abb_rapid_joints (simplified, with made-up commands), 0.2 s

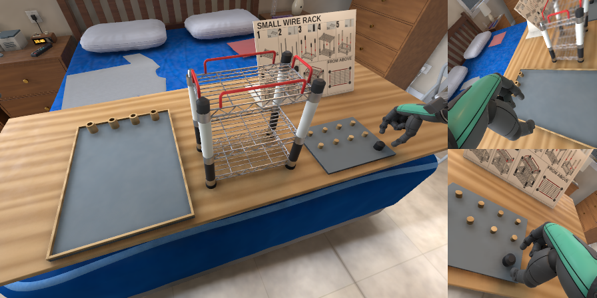R joints 80 59 -81 59 102 -46 -19, 638 -428 248, -2 10 -100, 97 22 1, 24, tips 15 20 125, 15 73 126, 7 44 74, -10 40 66, -22 39 60. L joints 12 67 41 108 94 -104 -10, 383 434 500, -5 -10 -99, -90 44 0, 27, tips 15 -18 124, 15 -76 125, 6 -44 74, -10 -40 66, -22 -39 60. Torso joints 231. Base. Head 6 39. Camera 145 9 681, 68 8 -73, 10 -100 -1
T_ROB_R: MoveAbsJ [80.2,58.7,-80.6,59.1,102.4,-45.6,-19.3], v10, fine, tool0;
T_ROB_R: g_MoveTo 24.0;
T_ROB_R: Set_thumb [14.7,19.7,124.8];
T_ROB_R: Set_index [15.2,73.4,125.6];
T_ROB_R: Set_middle [6.6,44.0,74.3];
T_ROB_R: Set_ring [-9.6,40.3,65.7];
T_ROB_R: Set_little [-21.5,39.2,59.6];
T_ROB_L: MoveAbsJ [11.8,67.1,41.2,108.1,94.3,-103.9,-10.0], v10, fine, tool0;
T_ROB_L: g_MoveTo 27.2;
T_ROB_L: Set_thumb [15.2,-17.7,124.0];
T_ROB_L: Set_index [15.1,-75.8,125.5];
T_ROB_L: Set_middle [6.4,-44.0,74.3];
T_ROB_L: Set_ring [-10.0,-40.3,66.2];
T_ROB_L: Set_little [-21.7,-38.9,59.5];
Set_torso [230.9];
Set_base [0.0,0.0,0.0];
Set_head [5.7,39.2];

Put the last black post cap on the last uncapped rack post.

T_ROB_R: MoveAbsJ [78.3,57.7,-81.0,58.3,102.9,-43.3,-19.9], v100, fine, tool0;
T_ROB_R: g_MoveTo 23.6;
T_ROB_R: Set_thumb [14.6,20.2,124.8];
T_ROB_R: Set_index [15.1,73.0,125.6];
T_ROB_R: Set_middle [6.6,44.0,74.4];
T_ROB_R: Set_little [-21.1,39.1,59.3];
T_ROB_L: MoveAbsJ [11.8,67.0,41.1,108.1,94.2,-103.9,-10.0], v10, fine, tool0;
T_ROB_L: g_MoveTo 27.3;
T_ROB_L: Set_thumb [15.2,-17.5,124.0];
T_ROB_L: Set_index [15.1,-75.7,125.5];
T_ROB_L: Set_middle [6.4,-44.0,74.4];
T_ROB_L: Set_ring [-9.9,-39.8,65.7];
T_ROB_L: Set_little [-21.0,-39.7,58.6];
Set_base [0.1,-0.1,0.0];
